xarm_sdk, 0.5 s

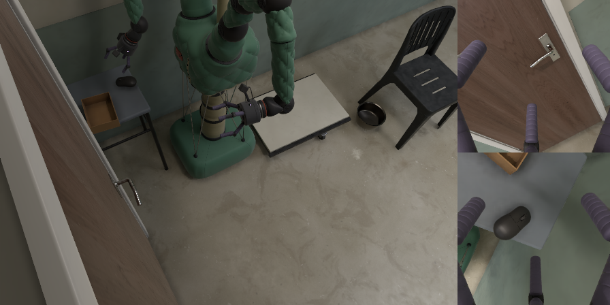R 454 -150 942, 56 -12 -82, 75 -36 56, 102. L 294 523 1235, 97 -21 -7, -22 -97 -8, 102. Camera 634 1074 2230, -28 -38 -88, -86 50 6
right.set_servo_cartesian([453.7, -150.4, 942.0, 145.7, -6.6, 68.8])
right.set_gripper_position(849)
left.set_servo_cartesian([293.7, 523.2, 1235.0, -132.4, -83.9, -60.2])
left.set_gripper_position(850)

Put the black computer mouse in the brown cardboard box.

right.set_servo_cartesian([425.2, -187.3, 840.7, 137.1, 0.0, 61.9])
right.set_gripper_position(850)
left.set_servo_cartesian([294.1, 523.2, 1234.9, -131.4, -83.9, -61.1])
